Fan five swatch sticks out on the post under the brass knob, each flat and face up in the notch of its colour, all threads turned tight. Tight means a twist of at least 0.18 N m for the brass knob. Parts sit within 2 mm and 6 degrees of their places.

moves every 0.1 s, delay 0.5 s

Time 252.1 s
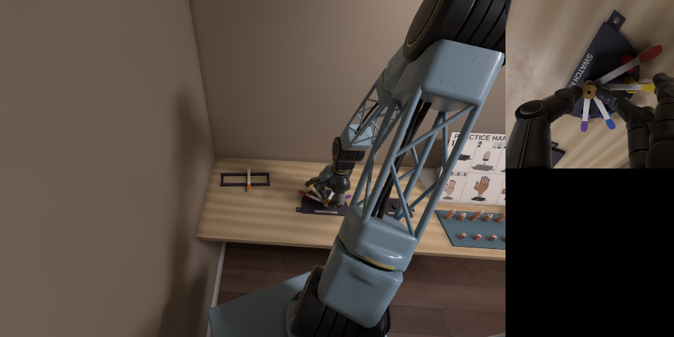C547 R577700392500600500467500594019t500477675i530601674m500519677r470600674e572527341

R500501499500558500500
R500501500500558500500
R500500500500558499500
R500500499500558499500
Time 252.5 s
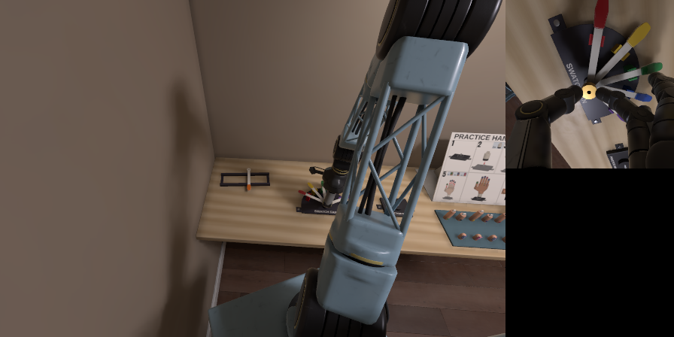C547 R577700392500600500551500586019t500477675i530595676m500519677r470596676e561527345

R500501499500558499500
R500501500500557500500t500509497i500501500m500486495
R500501500499555500500t500505498i500504499m500492497r500503499e475507509
R500501500499554499500t500503499i500509496m500495498r500509496
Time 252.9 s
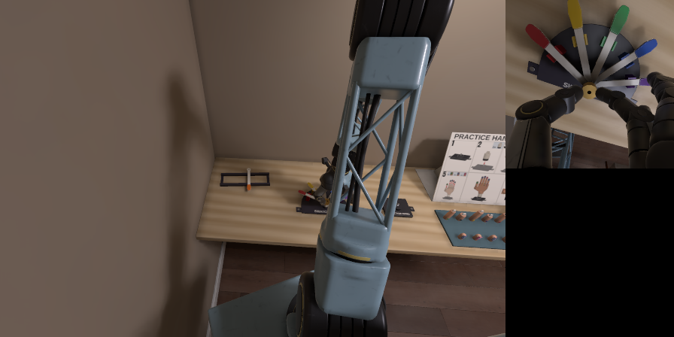C547 R577700392499600501599500516018t500478675i530594676m500519677r470595676e551527348

R500501500500553499500i500511494r500512494
R500501500500552499500i500511494r500511494
R500501499500551500500i500509495r500508495
R500501500500550500500r500505496
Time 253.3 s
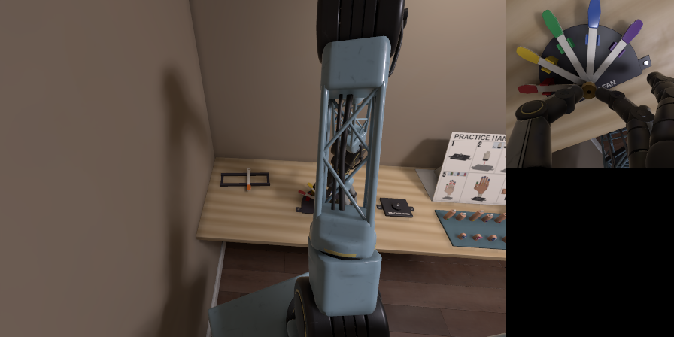C547 R577700391499600501569501428018t500478675i530595676m500519677r470595676e537530352

R500501500500549499500i500503498r500504497
R500502500499546499500
R500501500499540500500
R501501500500531500500t500502500m500496499
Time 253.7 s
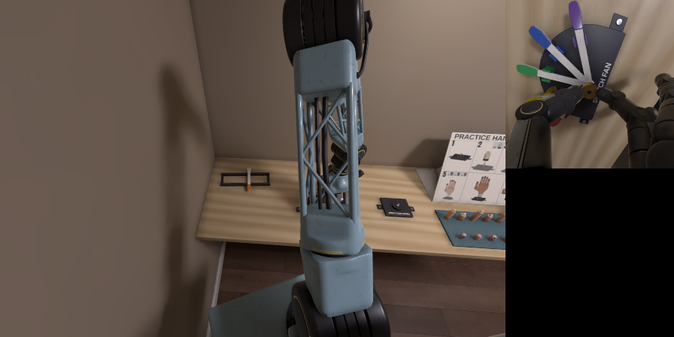C547 R577700392500600500507501400019t500478675i530606671m500519677r470606671e528533355

R501501500500516500500t500501500m500499500r500499500
R500501500t500499500i500499501m500501500r500499501
Rt500498500
R500501499500493500500m500501500
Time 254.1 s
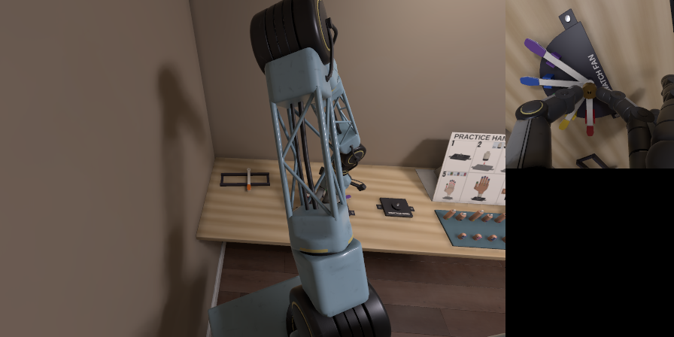C547 R577700392500600500438500421018t500478675i530611667m500519677r470612667e516538358

R500501499500480500500t500498500
R500500499500467500500t500496500m500502500
R501500500500458500500m500502500
R500500500500453500500t500498500
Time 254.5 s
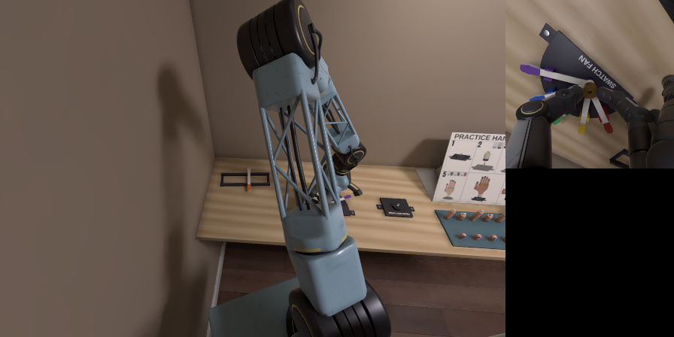C547 R577700392500600500418500442019t500478675i530612667m500521678r470611667e512541360

R500500500500451500500i500503498m500501500r500502498
R500500500500450500500i500507495m500502500r500507495
R501500500500449500500t500499500i500510492r500510493
R500499500499448500500t500499501i500509492r500510493
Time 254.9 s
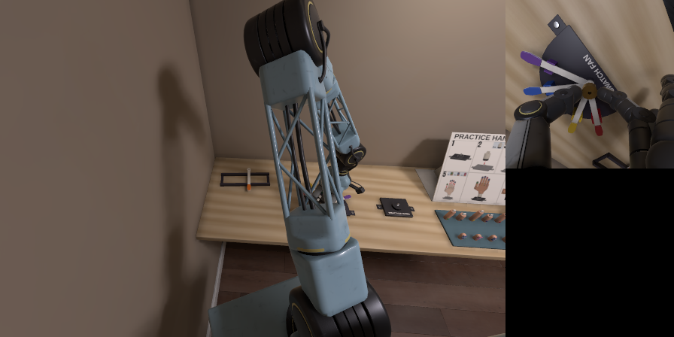C547 R577700391500600500436500423023t500476675i530611668m500522678r470611667e516538359

R500499500499447500500i500507494r500506495
R500500500500445501500t500499501r500503497
R501500500500444501500i500503498r500503497
R501500500500443501500r500504496
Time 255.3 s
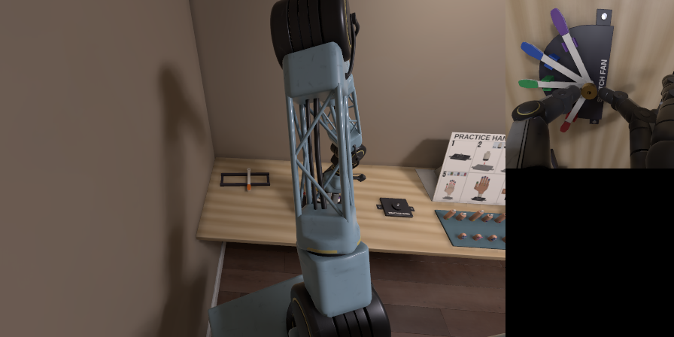C547 R577700391500600500503500400027t500474675i530613666m500524678r470613666e526533356

R499500500500443501500
R500500500500442501500e530495491
R500500500500442500500r500505496
R499500501500442500500
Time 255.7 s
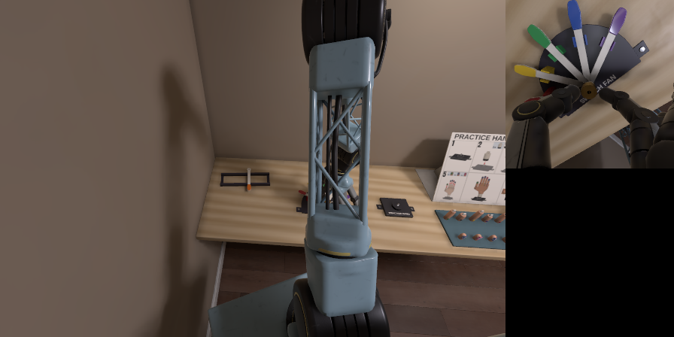C547 R577700391501600500574500433029t500473676i530623658m500525678r470621660e537530352

R499500501500442501500r500503497
R500500500500442501500
R500500499500443501500
R499500499500443501500
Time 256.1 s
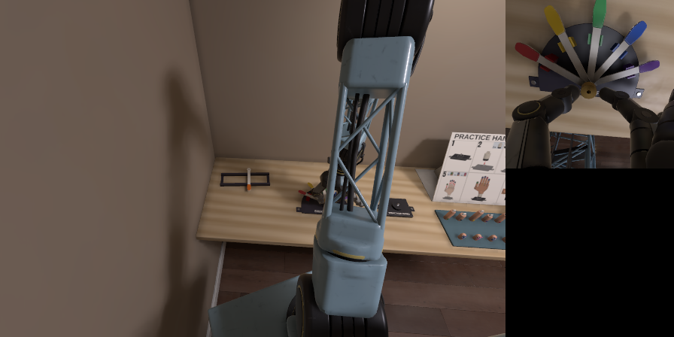C547 R577700392500600500597500524030t500472676i530624657m500525678r470621660e552527348

R500500500500442500500
R500500500500442500500
R499500500500442500500
R500500500500442501500
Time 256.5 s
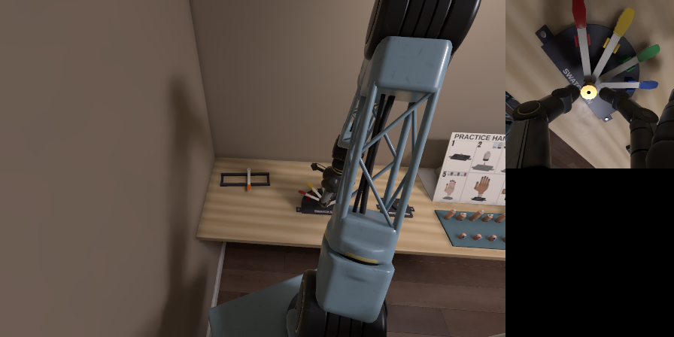C547 R577701392500600500554500584030t500472676i530624657m500525678r470625657e559527345

R500500500500443501500
R500500500500444500500e530505490
R499500499500447500500t500503500m500499501
R500500500500455500500t500506500m500496501
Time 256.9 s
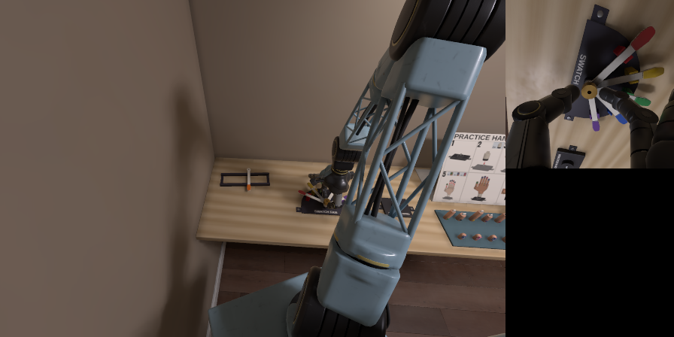C547 R577701392500600500470500595030t500472676i530624657m500525678r470625657e570527342

R500500500500467500500
R499500500500483501500t500506500m500494500
R500501500500495501500t500500499m500494500
R500501500t500500499m500498499
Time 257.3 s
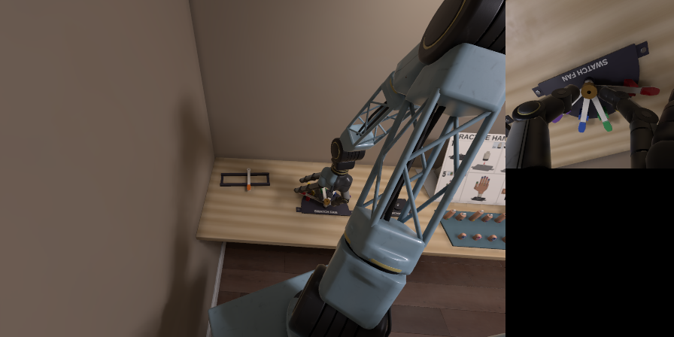C547 R577701392500600500405500530030t500472676i530624657m500525678r470625656e584529337

Rt500506498m500493497r500498502
R500500500500505500500t500511496i500496503m500486494r500493506
R500500500500518500500t500516495i500492507m500480492r500493506
R499500500500532500500i500492506r500492506
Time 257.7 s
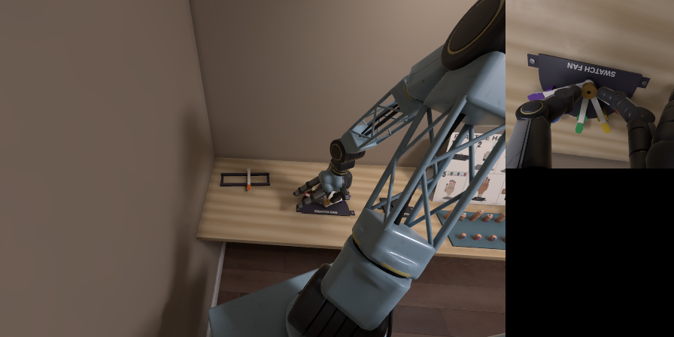C547 R577700391500600500401500490023t500476677i530624657m500521679r470625656e589531336

R499500500500545500500i500492506r500492506
R500500500500553500500t500513496i500492506r500492506
R500500500500557500500i500492505r500492505
R500500500500558500500i500492505r500492505
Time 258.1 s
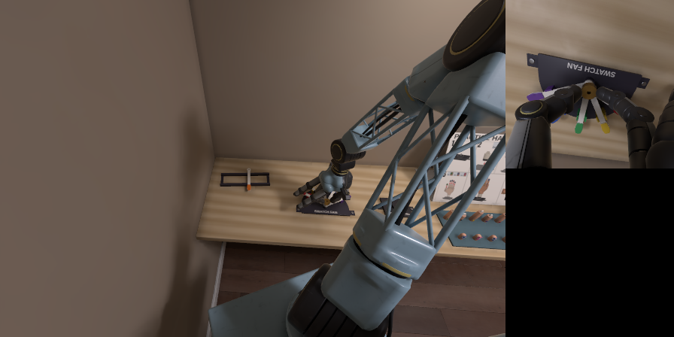C547 R577701391500600500400500495020t500477676i530622660m500520678r470621660e587530336

R500500500499558500500i500492505r500492505
R500500500499558499500i500492505r500492505
R500500500500558499500i500492504r500492505
R500500500500558499500
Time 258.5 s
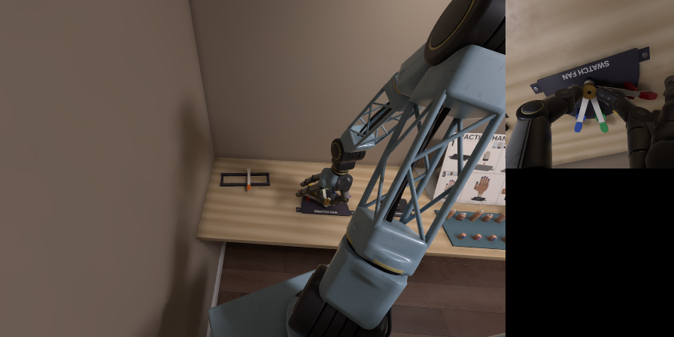C547 R577701392500600500414500551019t500478676i530613666m500519678r470613666e580528339

R501500499500558500500
R501500499500558500500i500496501
R501500499500558499500
R500500499500558499500
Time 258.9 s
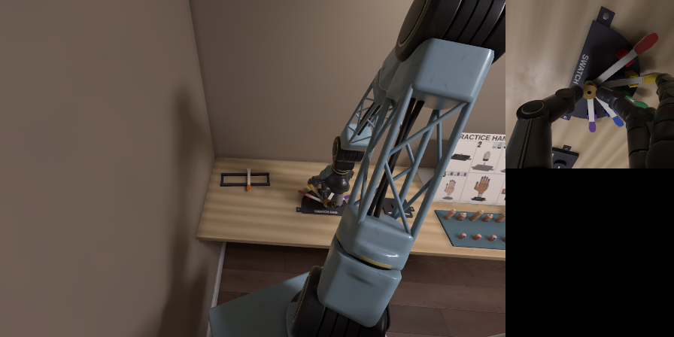C547 R577701392500600500484500599019t500478676i530604672m500519678r470604672e569527343

R500500499500558499500
R500500499500558500500e478503507
R500500499500558500500
R500501499500556499500
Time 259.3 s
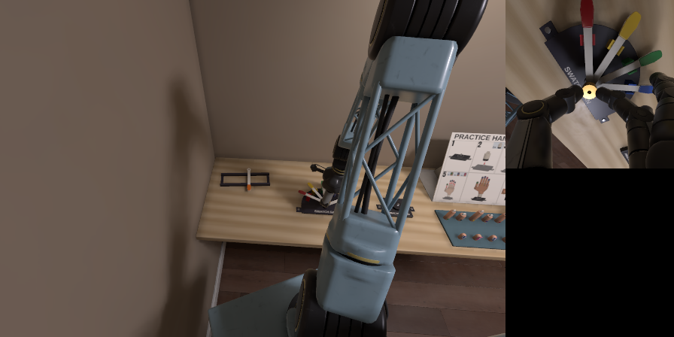C547 R577701392500600500573500569018t500478676i530596675m500519678r470598675e556527347

R500501500500547499500t500508497i500502499m500489496r500501499
R500502500500535499500t500505498i500503499m500495498
R501501500500519500500t500501500i500501500m500499500
Rt500499500i500499501m500501500r500500501
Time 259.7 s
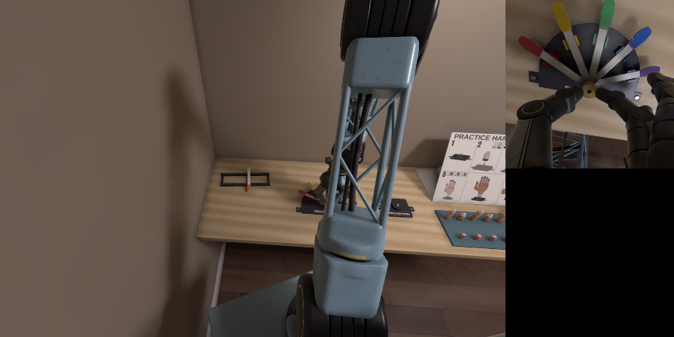C547 R577700391500600500600500499018t500478676i530594676m500519678r470598675e548528349

Rt500498500m500501500
R500502500499496499500m500502500r500499501
R500502500499484499500t500498500i500499500
R500501500500469500500t500496500i500501499m500505500r500501499
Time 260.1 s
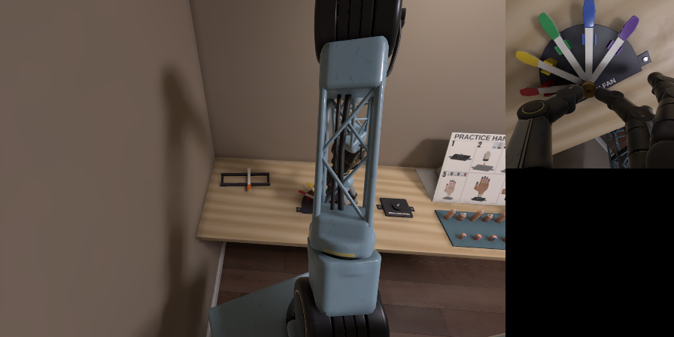C547 R577700391500600501573501432015t500479675i530597675m500517677r470599675e538529352

R501501500500455501500t500494501i500512494m500507501r500510494
R500500501500447501500t500494500i500517491m500507501r500517489
R499500501500444500500i500517490m500504501r500518488
R500500501500443500500t500499500i500516489m500501500r500516488
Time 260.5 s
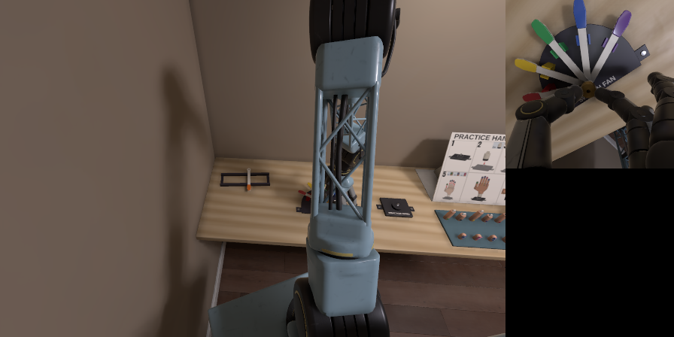C547 R577700391500600500573500431018t500477675i530595676m500518677r470599676e538529352

R500500500500443501500t500501500i500513490r500511491
R500500501500444501500t500502500i500510492
R499500500500444501500i500506495
R499500500500444500500r500502498
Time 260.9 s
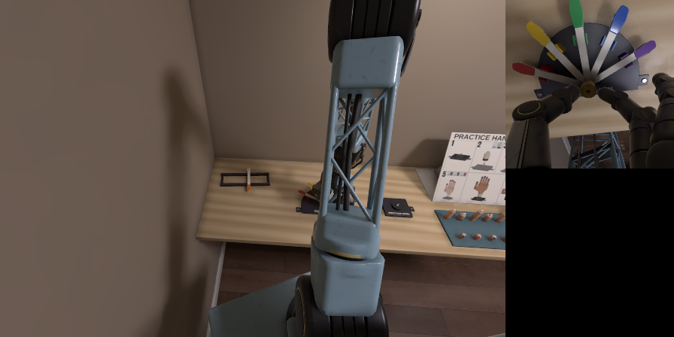C547 R577700391500600500599500484030t500472676i530604671m500525678r470607671e546528350

R500500500500444500500
R500500500500446501500e528501492
R500500500500454501500
R500500500500466501500
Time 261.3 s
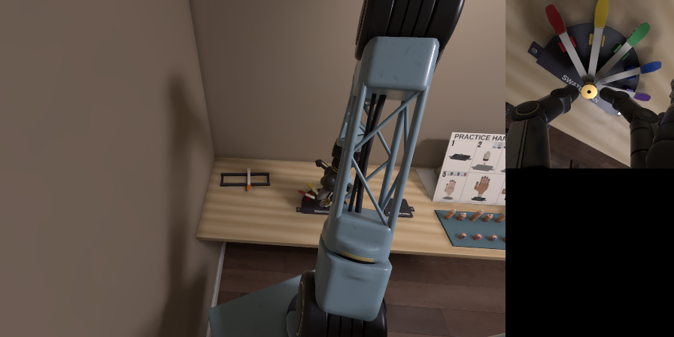C547 R577700392500600500570500572031t500471676i530622659m500526678r470623658e558527346

R499500500500482500500
hold
R500500500500500500500
hold
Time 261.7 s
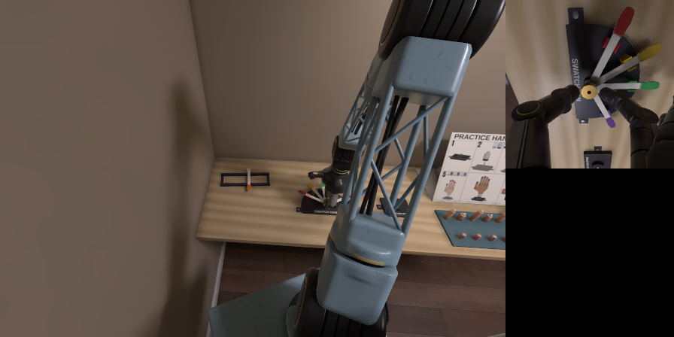C547 R577700392500600500504500600031t500472676i530624657m500526678r470624657e566527344

R500501500
R500503500500499500500
R501505500500497500500
hold
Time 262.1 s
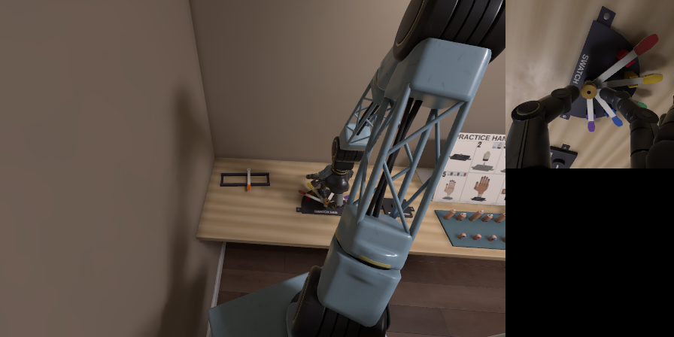C547 R577701392500600500472500596031t500472676i530624657m500526678r470625657e570527342

hold
hold
Rt500504500m500497500
Rt500505500m500496500
Rm500496500
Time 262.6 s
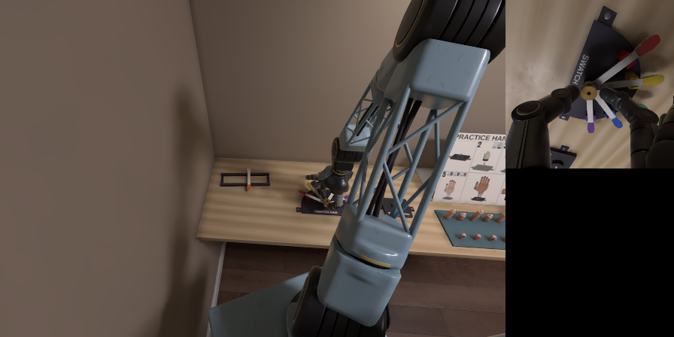C547 R577702392500600500470500595031t500472676i530624657m500526678r470625657e570528343

Rt500500501m500496500
Rt500499500m500496500
Rt500501500m500501500
Rt500511496i500497503m500487495r500497503
Rt500520492i500493506m500474488r500493506
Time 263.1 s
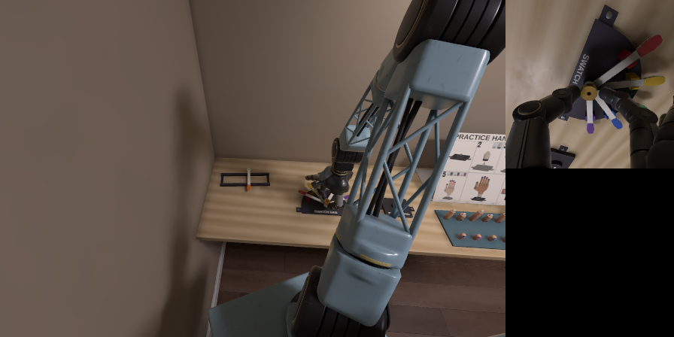C547 R577702392500600500469500595025t500475676i530624657m500523678r470625657e571528343

Rt500526489i500493506m500465483r500493506
Ri500492506r500492506
Ri500492506r500492506
Ri500492506r500492506
Ri500492505r500492505
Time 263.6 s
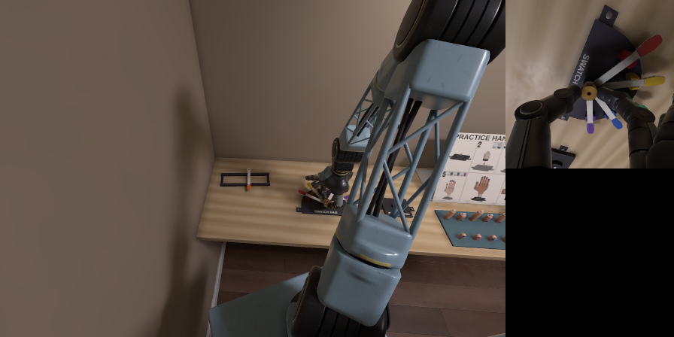C547 R577702392500600500469500595020t500477676i530622659m500520677r470622659e571528343

Ri500492505r500492505
Ri500492505r500492505
Ri500492505r500492505
Ri500493504r500493504
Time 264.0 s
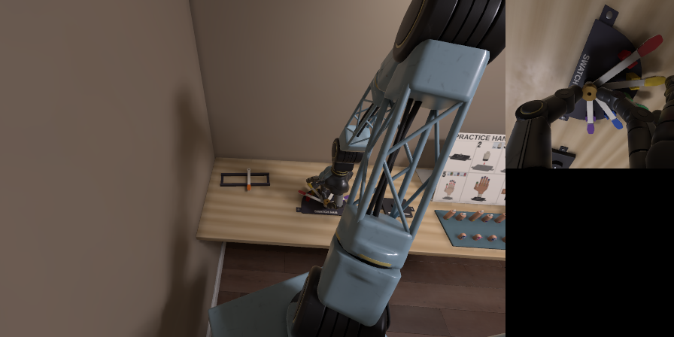C547 R577702392500600500469500595019t500477675i530613666m500519677r470614666e571528343

R500500500500504500500
R500500500500510500500
R500499500500514500500
R500499501500516500500i500499500r500498501
